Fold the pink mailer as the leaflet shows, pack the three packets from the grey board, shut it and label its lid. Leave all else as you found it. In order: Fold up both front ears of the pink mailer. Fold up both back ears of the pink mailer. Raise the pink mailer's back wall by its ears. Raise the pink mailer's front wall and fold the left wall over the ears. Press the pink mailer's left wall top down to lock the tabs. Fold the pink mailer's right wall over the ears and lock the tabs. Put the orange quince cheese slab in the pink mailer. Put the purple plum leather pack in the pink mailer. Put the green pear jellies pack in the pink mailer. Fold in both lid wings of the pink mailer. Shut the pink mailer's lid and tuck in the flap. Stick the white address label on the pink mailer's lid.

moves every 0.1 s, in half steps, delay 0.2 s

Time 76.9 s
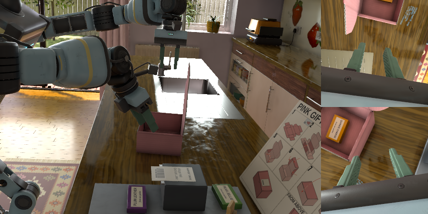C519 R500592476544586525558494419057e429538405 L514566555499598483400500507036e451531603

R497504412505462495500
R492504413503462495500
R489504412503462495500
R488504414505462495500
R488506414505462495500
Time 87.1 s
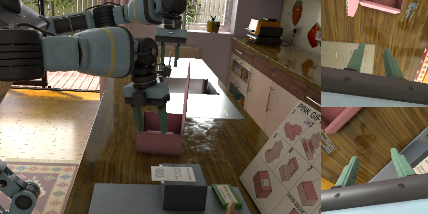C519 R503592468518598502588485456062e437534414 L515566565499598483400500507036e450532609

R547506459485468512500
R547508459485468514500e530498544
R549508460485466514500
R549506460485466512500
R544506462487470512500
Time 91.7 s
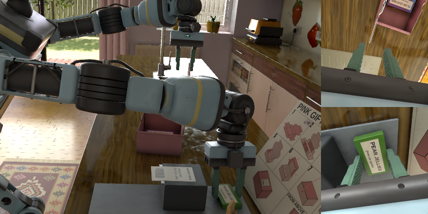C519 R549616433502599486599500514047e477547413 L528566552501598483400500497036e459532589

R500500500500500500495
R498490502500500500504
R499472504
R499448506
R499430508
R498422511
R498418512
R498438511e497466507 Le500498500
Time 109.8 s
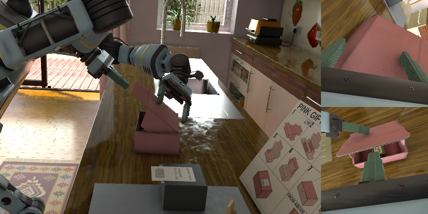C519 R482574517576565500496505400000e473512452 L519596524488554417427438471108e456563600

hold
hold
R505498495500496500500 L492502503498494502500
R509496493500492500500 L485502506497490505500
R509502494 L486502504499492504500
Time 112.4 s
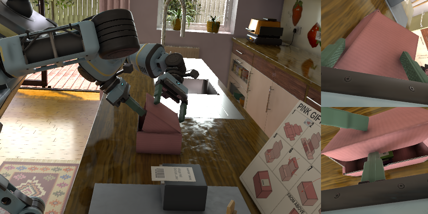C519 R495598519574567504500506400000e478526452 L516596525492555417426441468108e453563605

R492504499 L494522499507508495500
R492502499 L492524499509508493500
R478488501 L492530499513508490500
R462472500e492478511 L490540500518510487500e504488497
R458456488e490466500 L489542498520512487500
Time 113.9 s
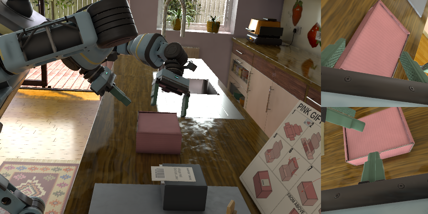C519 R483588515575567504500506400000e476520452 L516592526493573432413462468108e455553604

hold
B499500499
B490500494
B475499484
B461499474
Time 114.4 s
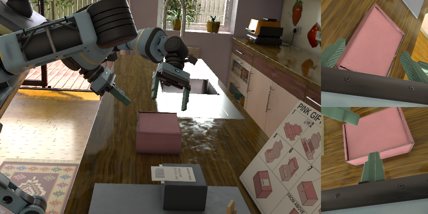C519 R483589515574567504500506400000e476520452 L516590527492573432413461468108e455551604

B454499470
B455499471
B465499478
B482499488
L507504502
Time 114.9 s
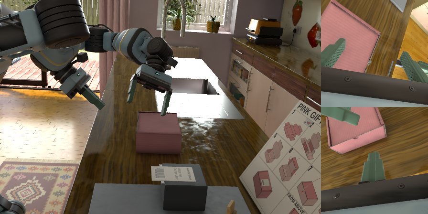C519 R462588501575566497490506401000e453520440 L496589510486573433411462477108e445551593

hold
hold
hold
hold
hold
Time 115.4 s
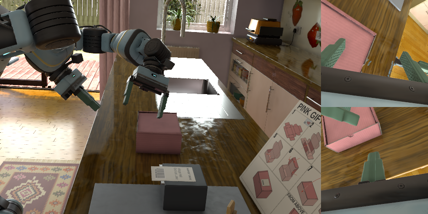C519 R461589500574567496489506401000e447520438 L495590508485573433410461478108e442551591

hold
R511502478486494495532
R519504455473488491500
R523506446468484490500
R525508446468484490500e491482484
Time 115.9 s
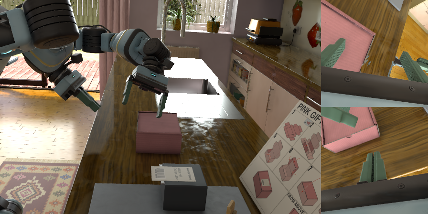C519 R462589497576565494492500400009e447520437 L494590508485573433410462478108e442551591

R525508448468486490500e492480486
R523506448468486490500e492482486
R523506448468486490500e492486488
R523506448468486490500e493488489
R523506448468484490500
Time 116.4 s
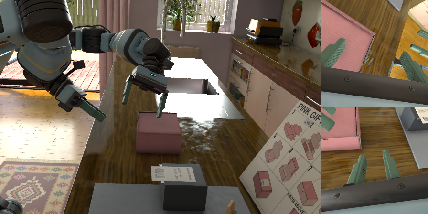C519 R468591483583554488505470405032e445515432 L494590508485573433410462478108e442551591

R523506448468484490500e498500478
R523506448468486490500e502514470
R525508448468486490500e504522462
R525508448468486488500e506528453
R523506448468486488500e504530445 L502498501502500499460
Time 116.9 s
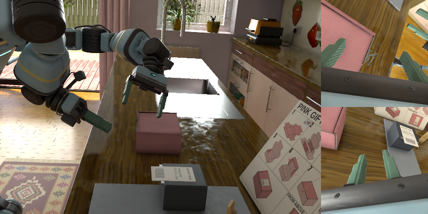C519 R475592468590542486514443419032e444514426 L494590508485573433410462478108e442551591

R523506448468486490500e499530442 L515496510511494493460
R523506448470486489500e495528435 L529494521521490486460
R523506446468484488500e490526434 L535492528529488484460
R523508448468484490500e485530436 L535492528529488484460
R524508450468486490500e478542419 L536492525529488484460
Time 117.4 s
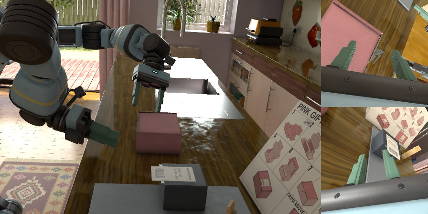C519 R481594454595529488517420442032e444522412 L498589511494580441409470470063e442547591

R523506448468486490500e465554404 L536492525529488484460
R523506446468486490500e454554399 L536492525528488482500
R523506446468484488500e448548408 L536492527528488482500
R524506450470484488500 L535492528529486484500
R526510451470484489500e448536431 L536488527528486482500
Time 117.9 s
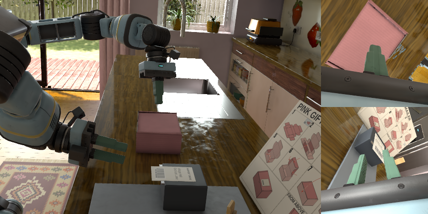C519 R487596440598517495515406470032e436533389 L508587518512593464411494455000e443537587

R531524462468484490500 L535496528529488484500
R532526473470486489500e476534473 L533490524525488485500
R522518488482490495500 L521494515516492489500
hold
hold
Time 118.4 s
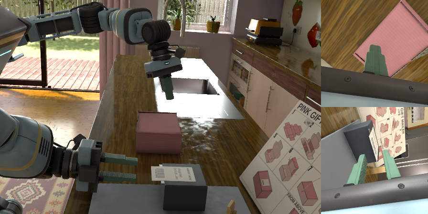C519 R495601430600507505507400499032e425543374 L517584525529595490418519446000e443529580

R498500501500500500500 L500502500
hold
hold
hold
R530502502e502512501
R557502505e505528505
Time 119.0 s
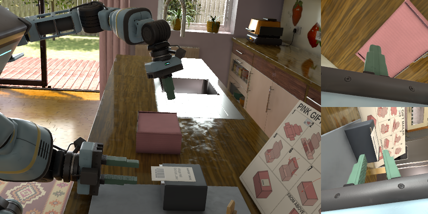C519 R495601430600507506507400500032e425544374 L517584525530595491418520446000e443529580

R552504502e505524505
R529502500e503514503
R511500501e500506500
Re497504497
hold
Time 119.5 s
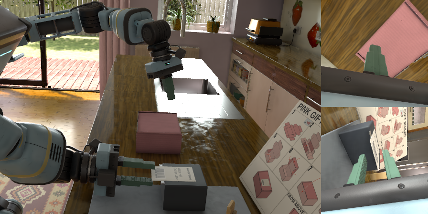C519 R505602430600507506507400500032e426548374 L517584525530595491418520446000e443529580

R500502500500500500468
L500498500
R500500500
hold
R500500500
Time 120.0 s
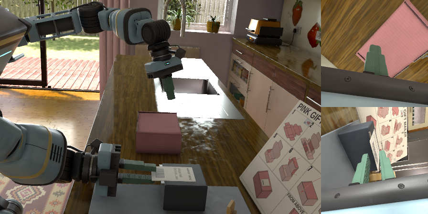C519 R505602430600507506507400500013e425548374 L517584525530595491418520446000e443529580

R500492500
R498478501e484500486
R492448500e465500470
R485430498e452500461
R489448499e466502474
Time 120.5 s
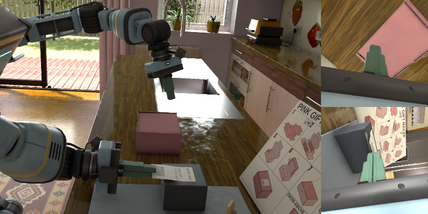C519 R505599430600507506507400500000e424548373 L517584526530595491418520446000e443529580

hold
hold
hold
R495498543e527518522
R490494586499502498500
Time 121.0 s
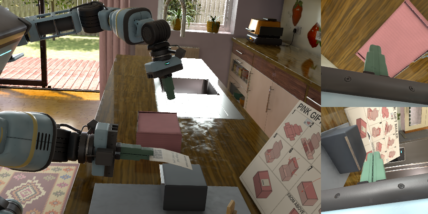C519 R503589430600507506507400500000e417548367 L517584526530595491418520446000e443529580

R489494605
R489494605501500498500
R489494605501500496500e570514581
R489494603e565512588
R489494603e558514590
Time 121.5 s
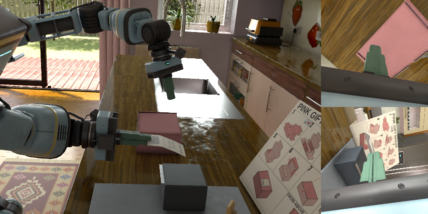C519 R501588450600506505506400500000e430553379 L517584526530595491418520446000e443529580

R489496603499500498500e550518594
R490494602e545514596
R490494602501500498500e537514600
R488494601e529518600
R489494603501500496500e522518604
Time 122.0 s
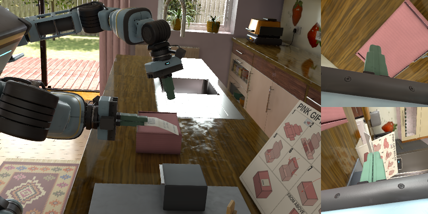C519 R498587478600504505504400500000e446557404 L517584525530595491418520446000e443529580

R490502600e515520600
R495512597499500498500e507522595 L499502498
R503544574499500498500e499536579 L499516482
R513568548e492544556 L501528465
R512560522 L501536456
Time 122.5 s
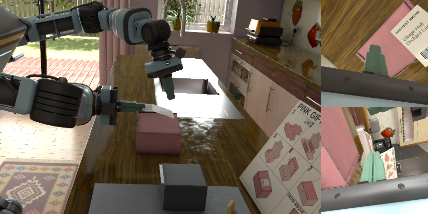C519 R496586503600501504501400500000e451562431 L517584525530595491418520446000e443529580

R506532507500500500500 L501532458
R500512500 L499520475
hold
hold
hold
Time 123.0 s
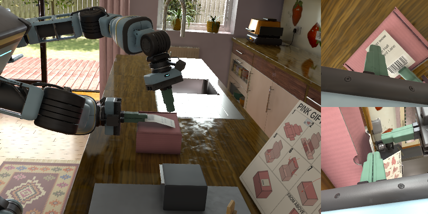C519 R498598512600500504500400500000e449569439 L517592516529595491418520446000e445533572

hold
hold
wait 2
R498500501500502500500 L516528491
R496500501 L528554482
R498502501500502500500 L521558484
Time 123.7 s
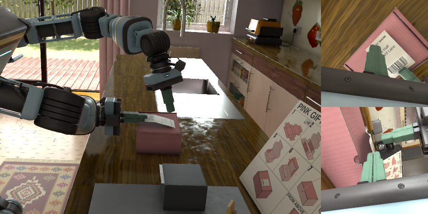C519 R498598512600500504500400500000e450569439 L518592516530595491418520446000e445533573

L507538494e503518489
L500518500e498502501
hold
hold
hold
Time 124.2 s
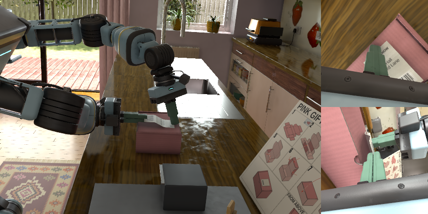C519 R498599512600500502500400500000e449569439 L521601514530595491418521446000e447539567

R496494501500500500510
R494492502500498500500 L501510502
R484492500501492504500
R471496500500486506500
R466498499498482509500
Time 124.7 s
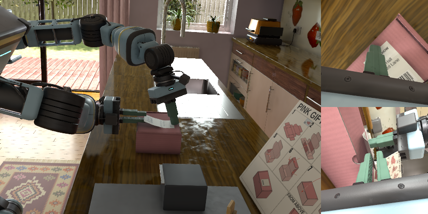C519 R497598512600500503500400500010e450569439 L521601514530595491418521446000e447539567

R466500499499480511500e503480466
R471508493497476513500
R476518488496470516500
R479526485495468518500
R484526488495468518490
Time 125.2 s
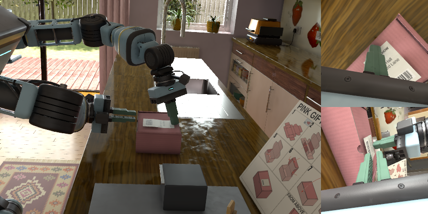C519 R488598511597511523511401503010e450565430 L521601514530595491418520446000e447539567

R504528501495468518500e495468450
R524528510494470516500 L496510501
R523520508494480510500 L482510501
L463510502
L450514499
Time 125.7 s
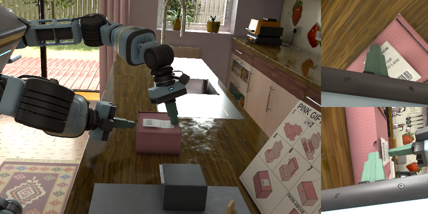C519 R488605510584527547524404513000e449558415 L521601514530595491419521446000e447539567

L448514500
L448514498
L446514498
L446514498e493484521
L448514498
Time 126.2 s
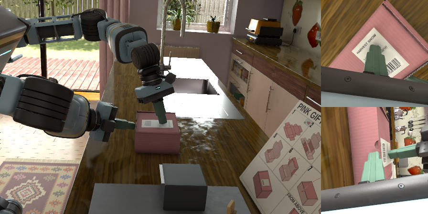C519 R488605510583528549524404514000e449558414 L511601514532594491419522446000e445535575

L448514498
L448514500
L463514500
hold
hold
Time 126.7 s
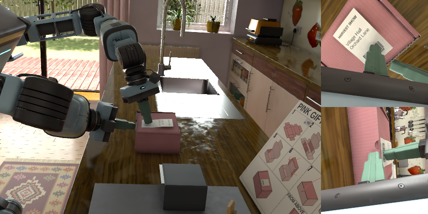C519 R488605510583528549524404514000e449557414 L499601513532594491419522446000e443531580

hold
hold
L484510500
L475504501501500504540
L478480504501502504540
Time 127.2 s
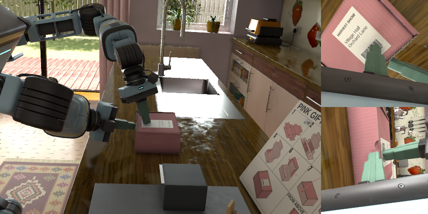C519 R488605510583528549524404514000e449557414 L499601513531594491419522446000e443531581

R502496499500502500540 L492448510501500504540
R484476486500500500540 L502430524501500502540e484464519
R468452467500500500540 L506434536501500502530e481468528
R477436454500500500540 L508438545e478472535
R495430452 L509444547
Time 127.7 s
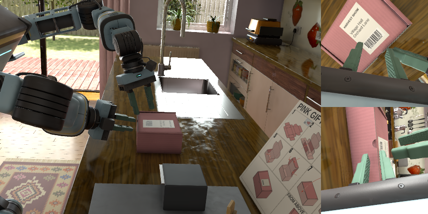C519 R486602508583528549524404514028e449556413 L496591517530595491418521446052e441526584

R508432452 L506468531500500500500
R509438456e474452451 L503492510
R507460471e483462467
R503486489
hold
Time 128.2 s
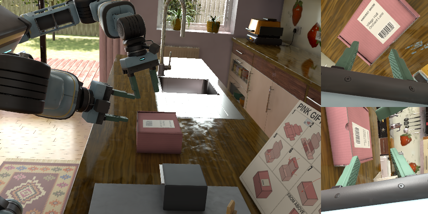C519 R485584496583528549524404514060e443543398 L498581524530595491418520446061e437521591

hold
hold
hold
hold
hold
